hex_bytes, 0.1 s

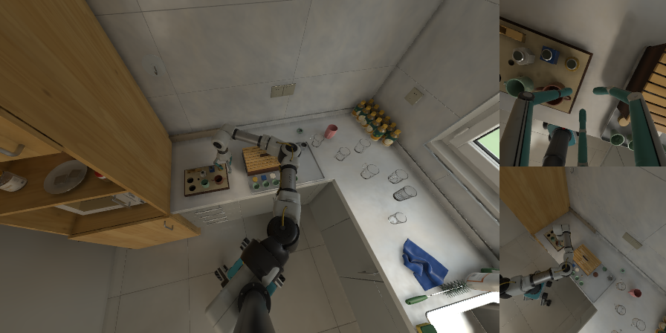R -154 964 561, 0 100 0, 100 0 3, 49, tips 0 -31 199, 27 15 199, -27 15 200. Base. Head -46 59. Camera 1074, 0 86 51, 100 0 0

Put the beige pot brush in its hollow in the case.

80F9277F88187FF847B7F800800800800800800800800800800800800800800
